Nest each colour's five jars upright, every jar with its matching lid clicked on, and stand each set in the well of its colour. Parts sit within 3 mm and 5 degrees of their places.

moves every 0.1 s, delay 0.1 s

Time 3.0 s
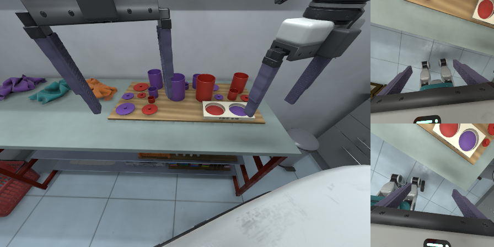C546 R557553314500600500594500535128e621501278 L476540303500600500594500535128e420485255 E479547

hold
R500498500 L500497500
R500491500e500491500 L500491500e500491500
R500482500e500482500 L500483500e500482500
R500476500e500477500 L500477500e500478500
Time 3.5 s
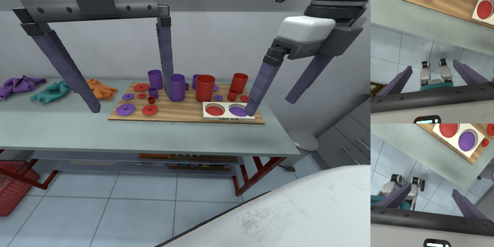C547 R557553314500600500594500535128e621501277 L476540303500600500594500535128e420485255 E479547

R500474500e499476499 L500474500e501478500
R500476500e499477499 L500476500e501478500
R500479500e500479500 L500479500e501479500
R500481500e500480501 L500481500e500480500
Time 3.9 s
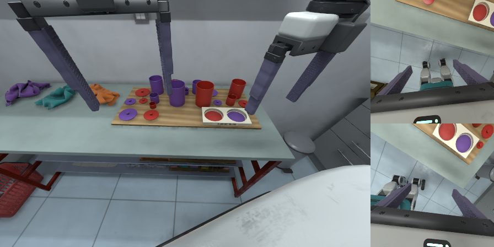C546 R557551314500600500594500535128e620500277 L476539303500600500594500535128e420485255 E479547

R500483500e501482501 L500483500e499480500
R500489500e502486501 L500489500e498484501
hold
hold
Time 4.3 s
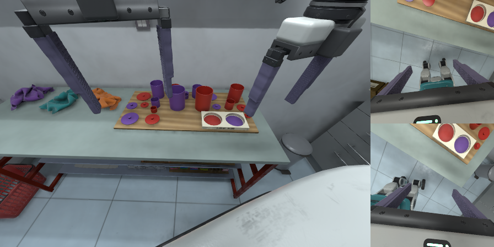C546 R557553314500600500594500535128e621502278 L476541303500600500594500535128e420486255 E479547

hold
hold
hold
B502500502
B510500508
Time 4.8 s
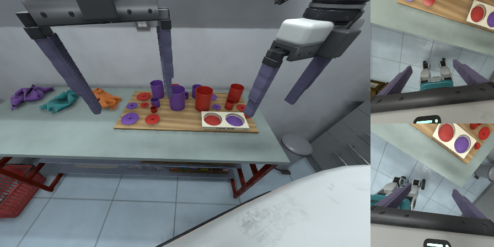C546 R557553314500600500594500535128e621501278 L476540303500600500594500535128e419485256 E479547

B523500516
B536501525
R498501503 B546502533
L498501501 B554502540
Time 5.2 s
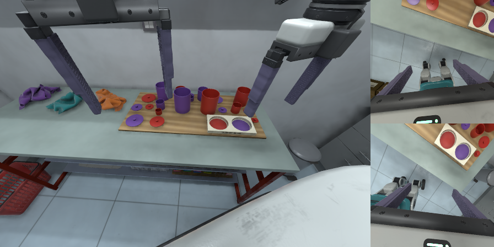C546 R556553314500600500594500535128e620501278 L476540303500600500594500535128e419485256 E479546

B559502544
R499500501 B562502546
B563503546
B561503545
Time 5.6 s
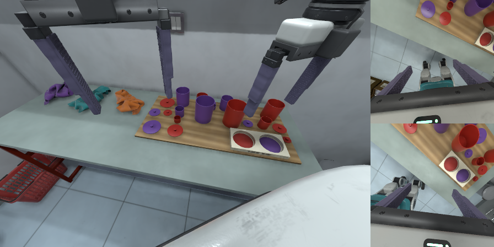C546 R556553314500600500594500535128e620501278 L476540303500600500594500535128e419485255 E479547

B556502541
B549502536
B539501529
B528501521
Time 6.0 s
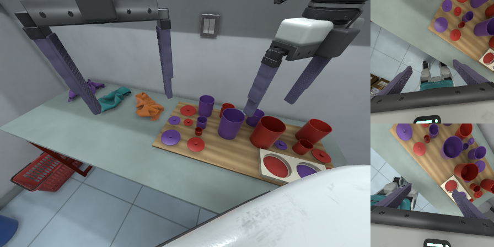C547 R556553314500600500594500535128e619501280 L476541303500600500594500535128e418485256 E479547

B516500512
R502499498 L502499498
R502500498
hold
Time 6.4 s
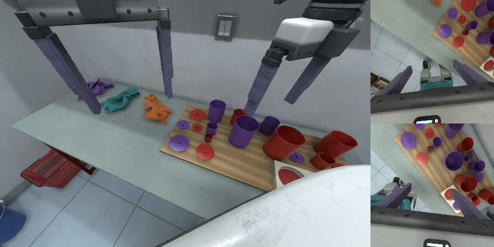C547 R557553314500600500594500535128e621501277 L476541303500600500594500535128e420485255 E479547

hold
R499500501
hold
hold
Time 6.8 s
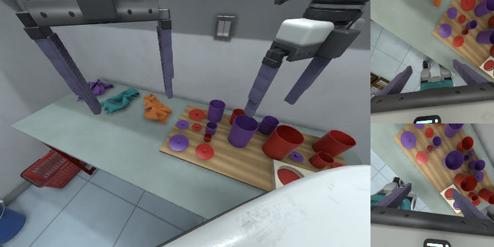C547 R557553314500600500594500535128e621501278 L476540303500600500594500535128e420485255 E479547

E499499
E486492
E459476
E430458
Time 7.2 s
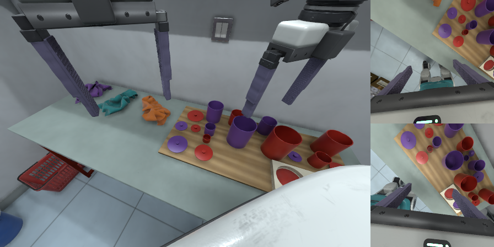C546 R554554315500600500593500538128e619501281 L474541302500600500592500538128e419486253 E477546

E411447
E414449
E438463
hold
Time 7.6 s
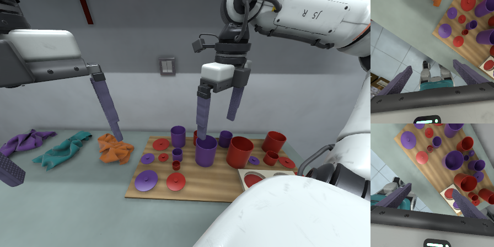C534 R522558326500600500574500567128e595506317 L452545287500600500574500567128e416490222 E457534

hold
hold
hold
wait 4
R501500502500501500500
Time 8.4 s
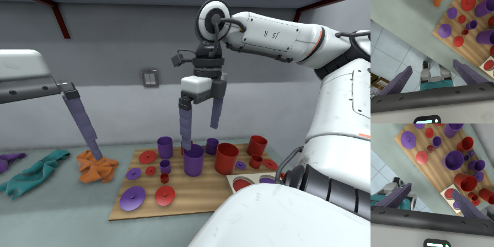C531 R515559328500600500569500573128e588506323 L447546283500600500568500573128e417491215 E453531

R504500505500502501500
R506500508501503501500e507504497
R508501511501504501500e509503495
R509501513501505502500e510506495
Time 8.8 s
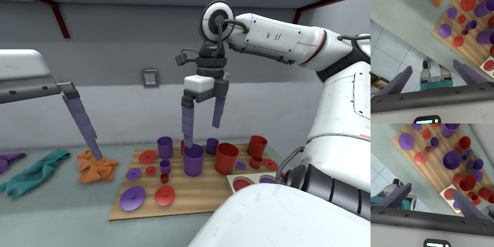C531 R516559330499600501571500570128e590508323 L447546283500600500568500573128e417491215 E453531

R511502515500505502500e512509496
R513503516500506502500e512511496
R515505517500507502500e513513496
R515507518500507502500e513515496
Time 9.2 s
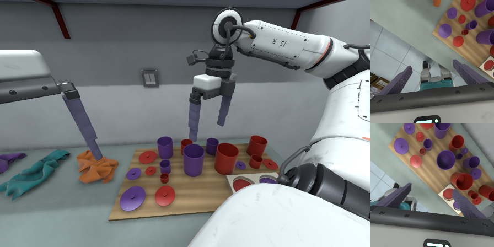C531 R523560338495600501578504563128e596514321 L447546283500600500568500573128e417491215 E453531

R515508517500506502500e512517497
R515510517500506502500e510518498
R514512517499505502500e509519499
R512514515499504501500e507520501
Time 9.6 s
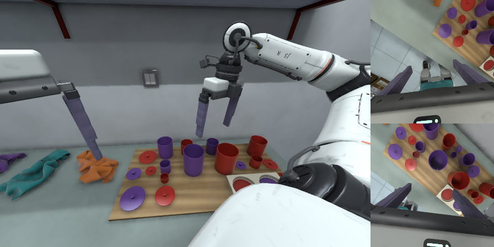C531 R529565345491600500583508556128e601523320 L447546283500600500568500573128e417491215 E453531

R510516514499504501500e505521502
R507517513498503501500e502521504
R505518512e499520506
R502518511499500499500e497520508
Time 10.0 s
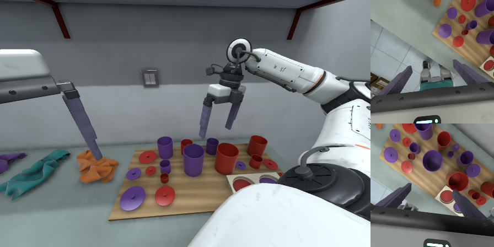C531 R532571350489599498585511552128e603529321 L447546283500600500568500573128e417491215 E453531

R500517511499500499500e494519510
R498516510499499498500e493516510
R496514509500498498500e491512511
R496513508501498497500e491511511
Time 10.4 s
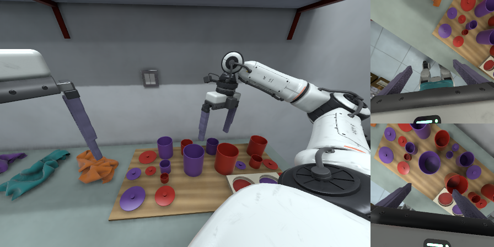C531 R532578355491599496584510553128e601537324 L447546283500600500568500573128e417491215 E453531

R495511508501498497500e491509509
R495509508501498497500
R495507507501497497500
R496505506502497497500
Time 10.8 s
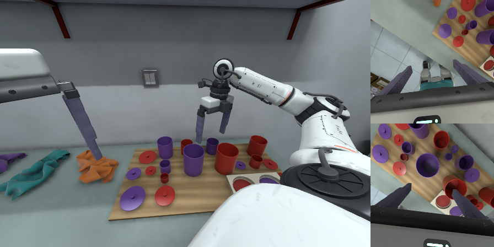C531 R530583358495600497583506556128e597541329 L447546283500600500568500573128e417491215 E453531

R496504506502498498500e494501505
R497503505502499498500e494501505
R498502504501499498500e494502504
R498502503501499498500e497498502 Le501500500
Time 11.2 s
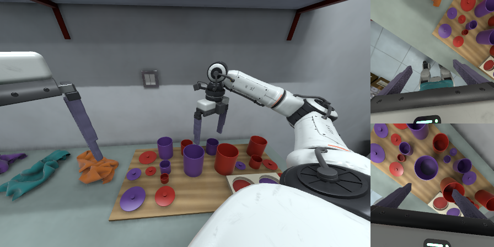C531 R528585361499600499581501558128e593543332 L447546283500600500568500573128e417491215 E453531

hold
hold
hold
hold
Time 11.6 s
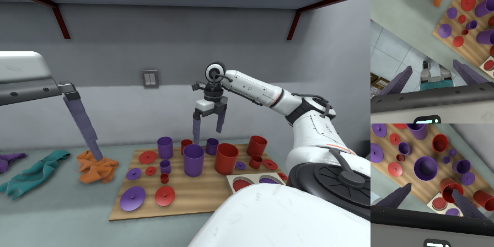C531 R528585361500600500581500559128e592543332 L447546283500600500568500573128e417491215 E453531

hold
R504501500500507500460 L497500496
R510503500500515500460 L494500490
R520506498500517500460 L487500481
R529509497500517500460 L481500473
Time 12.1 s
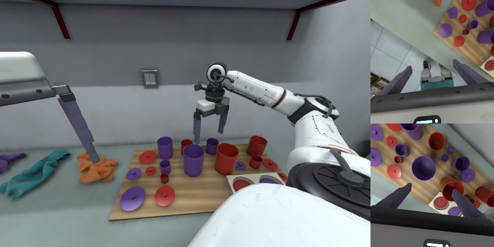C531 R530586361500600500587500550118e594542331 L446546281500600500568500573128e416491213 E453531

R537511496500518500460 L476500465e481503464
R541512496500518500460 L473500460e481504459
R544514496500517500460 L471499458e482508457
R544514497500517500460 L471500459e484511458
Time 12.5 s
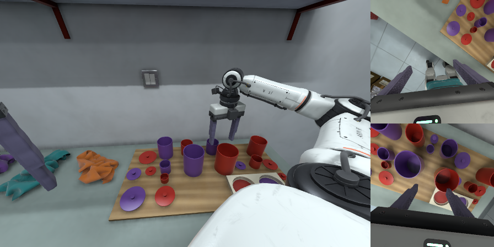C531 R547591360500600500598500522078e609538315 L434546264500600501569499573128e405493193 E453531

R544513497500517500465 L471500459e486513459
R544513496500517500500 L471500459e488514459
R544514496500518500500 L471500458e491516459
R543515497500518499500 L471500458e494517460
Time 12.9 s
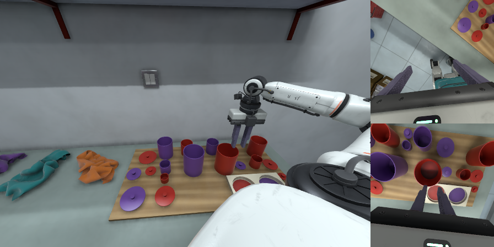C531 R564597358500600500600500499032e616535303 L423546249500600501569499573128e401498179 E453531

R542518497500517499500 L471500459
R541520497500517500500e508499476 L471499460
R540522497500517500500e507502478 L473499462
R539524497500517499500 L477500467
